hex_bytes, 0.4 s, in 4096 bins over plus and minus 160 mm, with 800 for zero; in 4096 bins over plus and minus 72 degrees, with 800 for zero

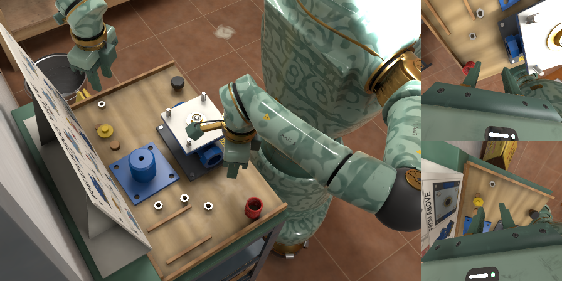R -214 752 633, 0 100 0, 40 -1 92, 33. L 81 780 442, 0 100 0, 8 0 100, 47. Base. Camera 898, 4 84 53, 100 -4 0

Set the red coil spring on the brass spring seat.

800800800800800800B345BD5A091C80380BBBB84C800800800
